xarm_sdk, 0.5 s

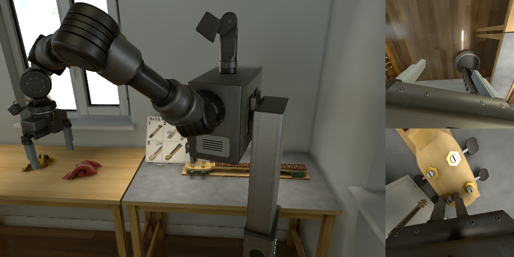R 372 -412 864, 0 0 -100, 3 100 0, 22. L 418 476 1332, 0 0 -100, 0 -100 0, 110. Base. Camera -228 969 1692, 37 -85 -38, -92 -39 -2
right.set_servo_cartesian([372.4, -411.5, 863.8, 179.9, 0.3, 178.5])
right.set_gripper_position(169)
left.set_servo_cartesian([417.7, 476.0, 1332.4, 180.0, 0.0, 0.0])
left.set_gripper_position(850)
base.move(0.0, 0.0, 0.0)

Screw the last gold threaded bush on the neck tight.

right.set_servo_cartesian([372.4, -411.5, 863.9, 179.9, 0.3, 177.5])
right.set_gripper_position(261)
base.move(-0.2, -0.1, 0.0)
